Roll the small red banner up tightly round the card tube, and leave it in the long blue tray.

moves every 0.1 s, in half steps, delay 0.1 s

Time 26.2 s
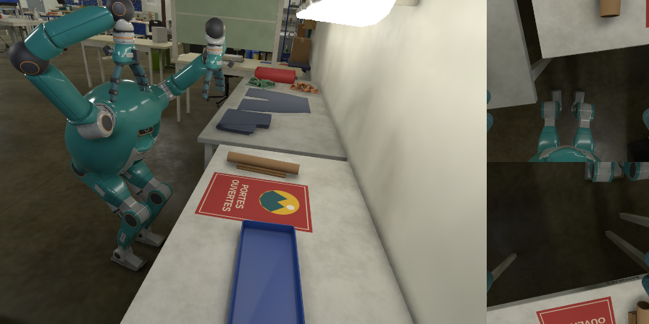C528 R415563473500600500533500595126t500425646i512574647m488574647e350541460 L476573534500600499467499406126t500575645i512426647m488426647e468550599

hold
R500496500 L500496500
R497484501e497486501 L497484501e496484501
R497470501e496472501 L497470501e493468502
R497460501e497460503 L497458501e489458501
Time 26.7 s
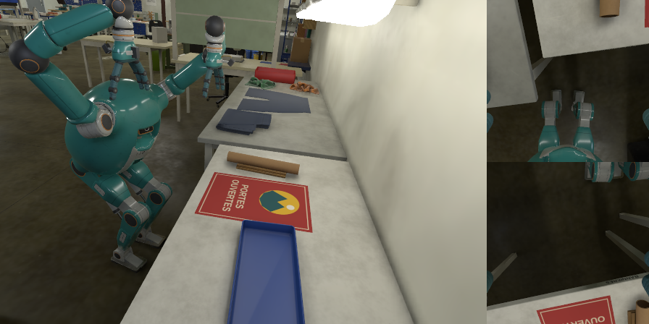C528 R414561473500600500533500595126t500425646i512574647m488574647e350540461 L476570534500600499467499406126t500575645i512426647m488426647e468549599

R498452499e499456508 L500450500e487456495
R500448500e499456508 L500448500501500498500e487456495
R500454500499500497500e499458504 L500454500e490458499
R500456500e497458503 L500456500e490456499
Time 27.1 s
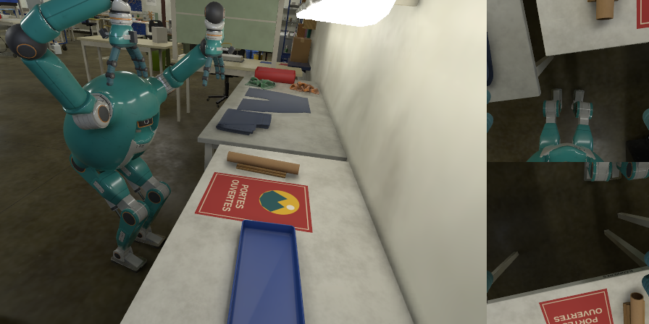C528 R414550474501600500533500595126t500425646i512574647m488574647e350531462 L476559535501600499467500406126t500575645i512426647m488426647e465539599

R500458500500500500500e499458504 L500458500e489458501
R500460500e499458504 L500460500e491458501
R500460500e497458503 L501460498e492460499
R500458500e497456503 L501458498e492458499
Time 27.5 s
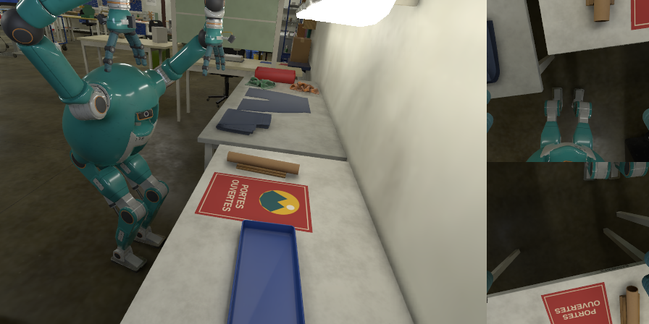C528 R414540474501600500533500595126t500425646i512574647m488574647e350521463 L476550535501600500467500406126t500575645i512426647m488426647e462529598

R500456500e496454505 L500456500e492456499
R500458500e496452505 L500458500e492458499
R503466499e495454502 L501466498e495462502
R505478498e496462499 L503480499499500502500e499470504
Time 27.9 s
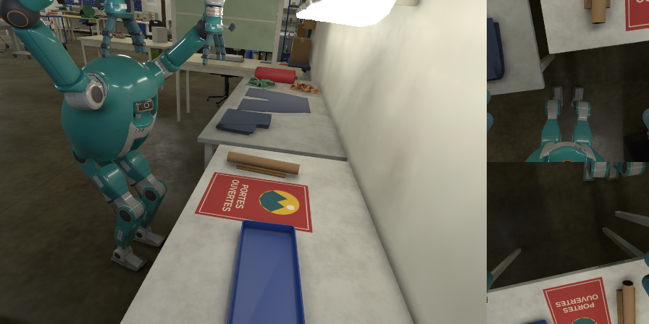C528 R414531474501600500533500595126t500425646i512574647m488574647e349511464 L476540535501600500467500406126t500575645i512426647m488426647e460520598

R505494498501500503500e501482498 L504496499e501488503
R503502499 L504504499e502500501
R500500500500500500500
hold
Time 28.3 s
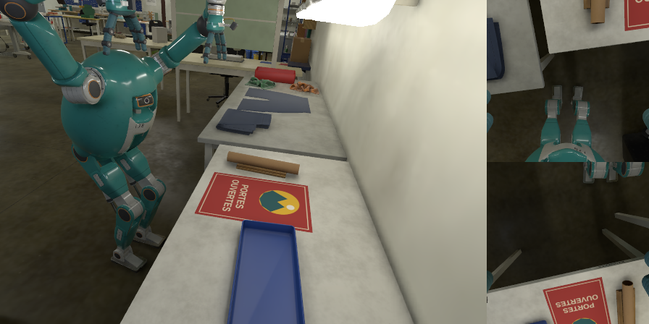C528 R415530473500600500533500595126t500425646i512574647m488574647e349506464 L477539534500600499467499406126t500575645i512426647m488426647e461516598

hold
hold
hold
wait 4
R499512491500494500500t500503500i500497500m500497500e501512479 L502508501t500497500i500504500m500504500
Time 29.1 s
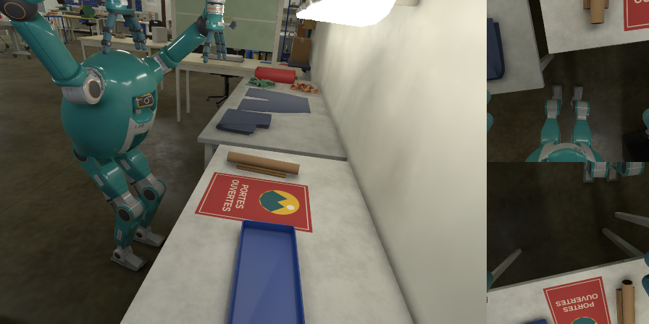C528 R414529473500600500533500595126t500425646i512574647m488574647e349506464 L476539534500600499467499406126t500575645i512426647m488426647e460516598

R496526480500486500500t500512500i500489500m500489500 L502518501t500488500i500512500m500512500
R495542465500476500500i500488500m500489500 L504530501t500488500i500512500m500512500
R493554453500468500500t500510499i500489499m500489499 L504538501t500490500i500511500m500511500
R493560447500466500500t500507499i500490499m500490499 L505548504500502500500t500493500i500511500m500511500
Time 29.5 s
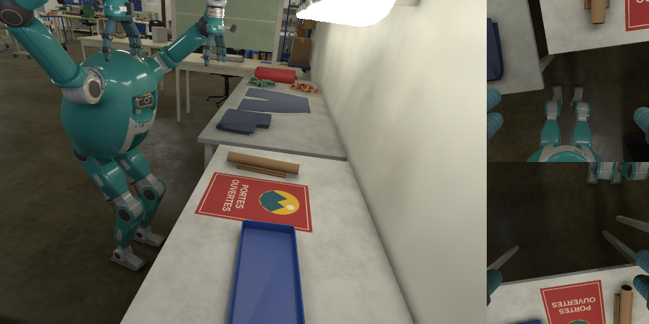C528 R414536468500600500519500598109t500436646i512562647m488563647e347513454 L477544535500600499467499406108t500564646i512438647m488438647e463518601

R492564444500464500500t500506500i500489500m500489500 L505556504t500494500i500511500m500511500
R493566447500464500500t500506500i500495500m500495500e489560447 L507562504t500495500i500511500m500511500
R492564449500464500500t500506500i500495500m500495500e487556457 L509564505t500494500i500504500m500504500
R494564456500462500500t500508500i500496500m500496500e490554463 L507564504499502502500t500493500i500504500m500504500
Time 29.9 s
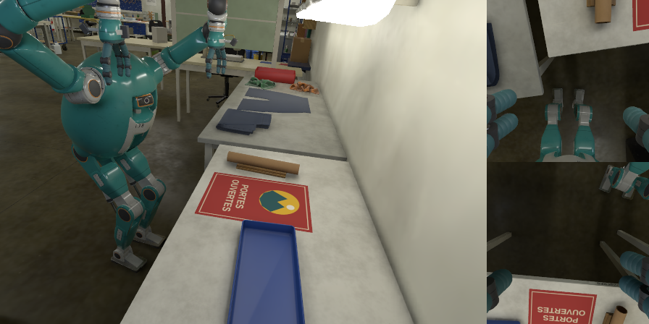C528 R412549457500600500496500600092t500443646i512552647m488552647e346523445 L478555535500600499466500406090t500557646i512450647m488450647e467523604

R495564465500464500500t500502501i500494500m500494500e493556464 L507562504t500494500i500500499m500500499
R498554476499468502500t500499500i500498500m500498500e500552468 L508554503t500497500i500506500m500506500
R503546486499474502500t500502500e505542474 L506546502t500500499i500502500m500502500
R503544492498476499500t500506500i500496500m500495500e489508496 L503544503500502500500t500499499
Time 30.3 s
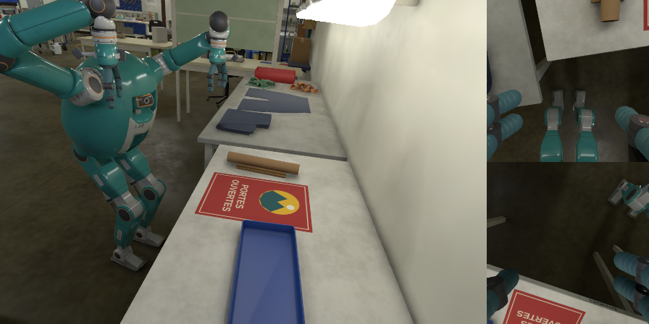C528 R411562449500600501469500595083t500448646i512547647m488548646e344536437 L480569536500600499465499406080t500550646i512453646m488453646e471529608

R503550497498472499500t500502500i500501500m500501500 L505550504t500490500i500507500m500507500
R506558502500466500500t500501500i500501500m500501500 L507560504t500498500i500499500m500499500
R511564512502464501500 L507564504t500499500
R514564522500464500500 L509566505502502501500t500502500
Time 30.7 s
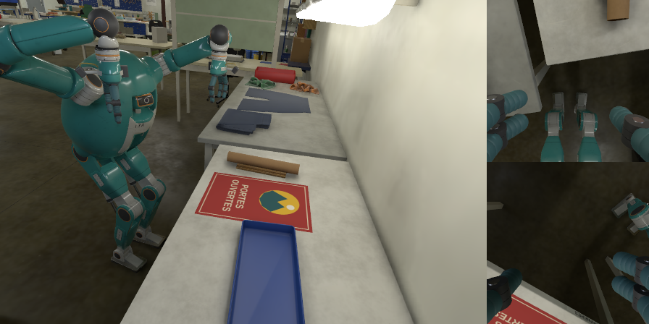C528 R412574448500600500449500586079t500451646i512547647m488547647e342537436 L481580537500600499464499407070t500545646i512458647m488458647e474534610

R517564531500464500500 L507564504
R520564541500464500500 L508564503
R523566550500462500500 L508564503
R525566555500462500500 L507564504e507522509
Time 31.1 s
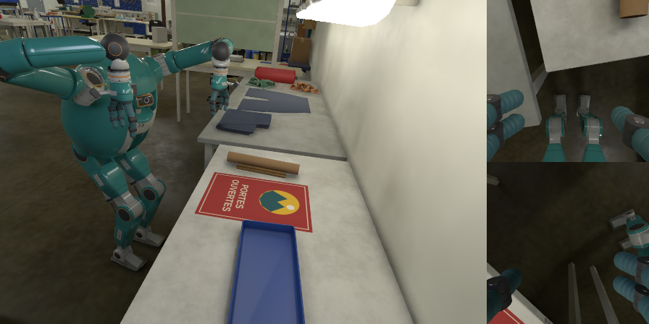C528 R416588455500600500427500568079t500451646i512548646m488548646e345541433 L483594538500600500463500407076t500547646i512454647m488454647e477541611

R527564558501464498500e567580470 L507560504498502499500
R524562559501464498500e570576480 L506552502
R523558555500466500500e572566489 L504540501
R522554548500470500500e563558496 L504534501
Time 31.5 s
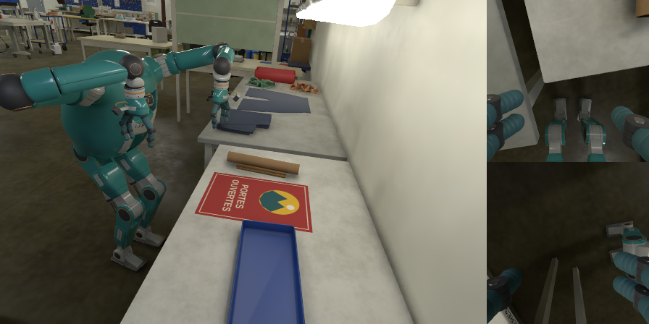C528 R422604469500600500409500542079t500451646i512548646m488548646e364562426 L484609538500600500463500407076t500547646i512454647m488454647e479547612

R515536535500478500500e546540501 L504520501e507514498
R507524522500488500500e527528501 L502514501
R502512511500494500500 L499510502
hold
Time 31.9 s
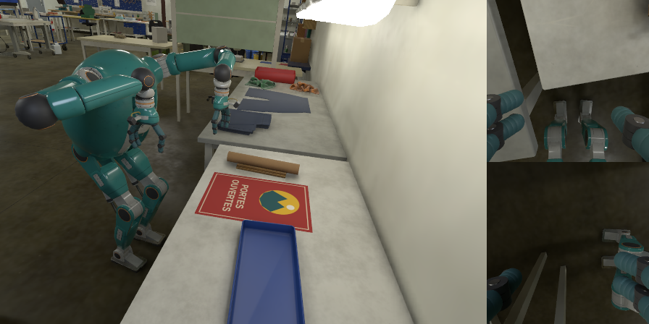C528 R425612476500600500404500528079t500451646i512548646m488548646e371569426 L485614539500600500463500407076t500547646i512454647m488454647e480549613

hold
hold
B501499500
B506495502
B513490505
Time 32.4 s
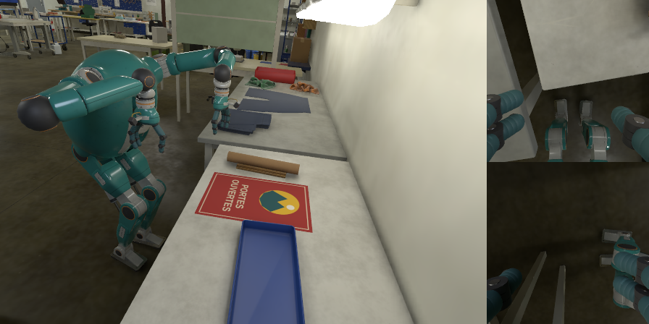C528 R425612476500600500404500528079t500451646i512548646m488548646e371569426 L485614539500600500463500407076t500547646i512454647m488454647e480549613

B521484507
B528478509
B533474511
B537470513
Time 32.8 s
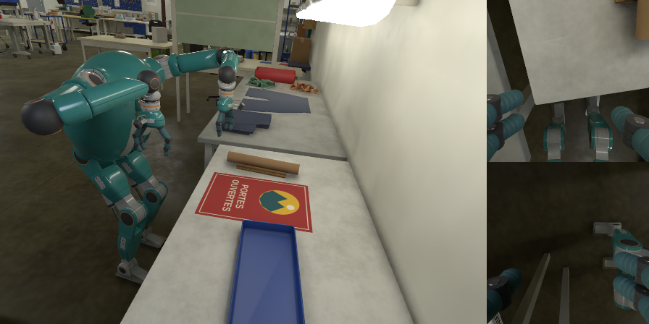C528 R432612468500600499403500526079t500451646i512548646m488548646e380569417 L491613532500600500465500406076t500547646i512454647m488454647e485549606

B541468514
B543467515
B544466515
B544466515
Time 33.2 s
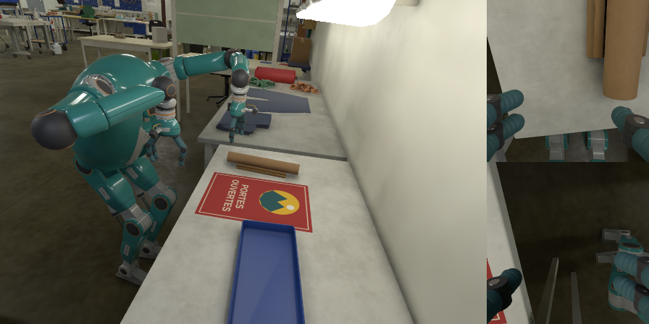C528 R449612452500600500402500522079t500451646i512548646m488548646e399569400 L505613519500600500469500405076t500547646i512454647m488454647e495549592

B542467514
B539469513
B534473512
B529477511
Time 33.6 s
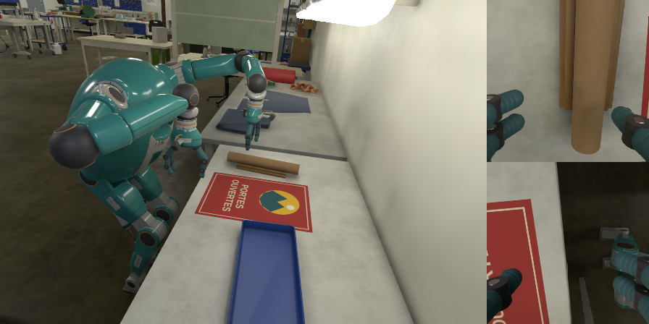C528 R469612434500600500401500517079t500451646i512548646m488548646e423569378 L522614503500600500473500404076t500547646i512454647m488454647e509549575

B524481509
B518486506
B510492503
hold
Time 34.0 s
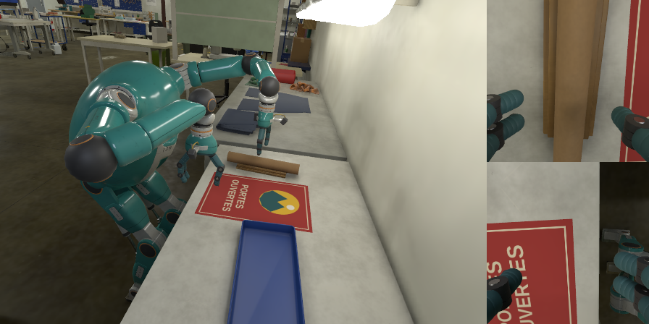C528 R478612427500600500401500515079t500451646i512548646m488548646e432569371 L530614497500600500476500403076t500547646i512454647m488454647e514549570

hold
hold
hold
hold
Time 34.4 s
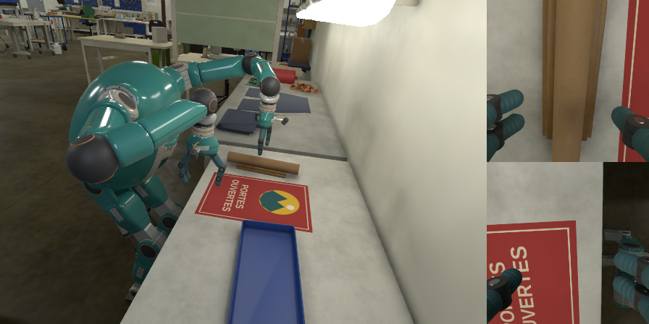C528 R478612427500600500401500515079t500451646i512548646m488548646e432569370 L530613497500600500476500403076t500547646i512454647m488454647e515549570

hold
hold
L503524497t500495500i500505500m500505500
L509548493
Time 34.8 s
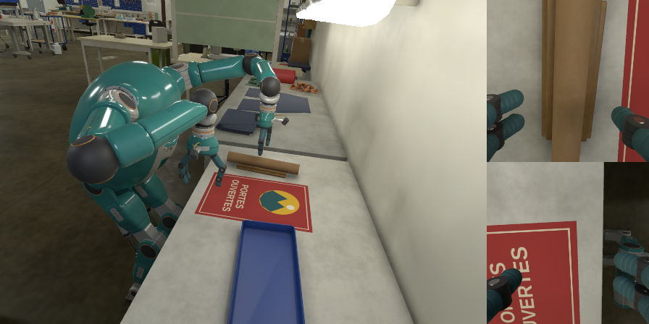C528 R479612427500600500401500515079t500451646i512548646m488548646e433569370 L530614497500600500476500403075t500547646i512454647m488454647e515550569

L509554493t500495500i500505500m500505500
L506548496t500495500i500505500m500505500
L503542499t500495500i500505500m500505500
L500536500t500495500i500505500m500505500
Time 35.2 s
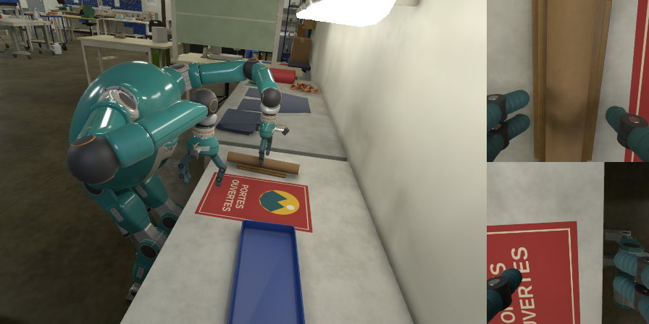C528 R479612427500600500401500515079t500451646i512548646m488548646e433569370 L531624496500600500476500403064t500541646i512460647m488460647e516555568

L501522498t500495500i500505500m500505500
L500508500500502500500t500495500i500505500m500505500
Lt500495500i500505500m500505500
Lt500495500i500505500m500505500
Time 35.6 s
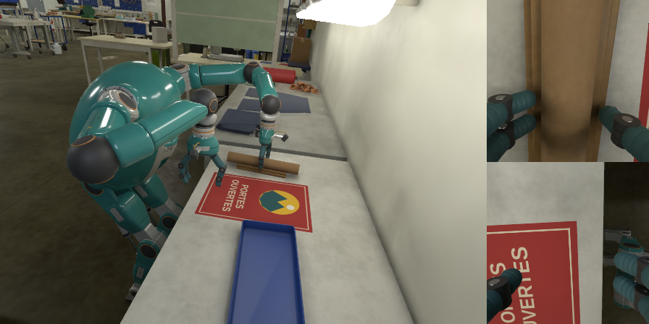C528 R479612427500600500401500515079t500451646i512548646m488548646e433569370 L532629496500600500475500403051t500534646i512466647m488466647e516558567

Lt500495500i500505500m500505500
Lt500495500i500505500m500505500
Lt500495500i500505500m500505500
Lt500494500i500505500m500505500
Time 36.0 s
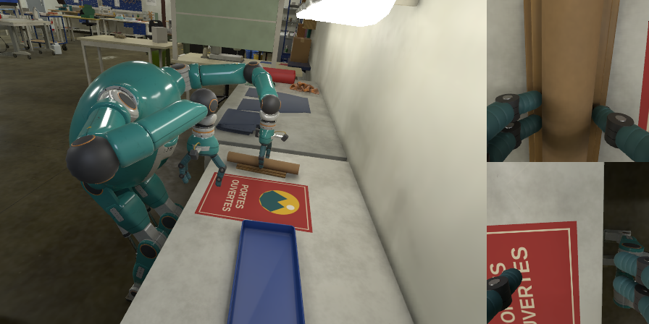C528 R479612427500600500401500515079t500451646i512548646m488548646e433569370 L532629496500600500475500403041t500529646i512471647m488471647e516558567

Lt500497499i500502499m500502499
Lt500493497i500505498m500505498
L500496500t500489496i500508497m500508497
L500476500t500489497
L499454497500498500500i500508498m500508498
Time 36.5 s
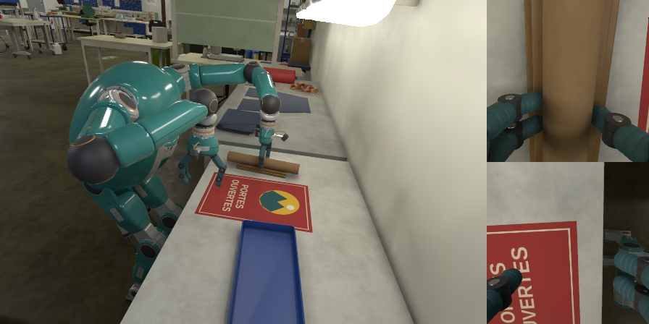C528 R479612427500600500401500515079t500451646i512548646m488548646e433569370 L532628496500600500475500403037t500527645i512473646m488473646e516558567

L496452486500486500500
L494464475500474500500
L491480465500468500500
L490494463500466500500
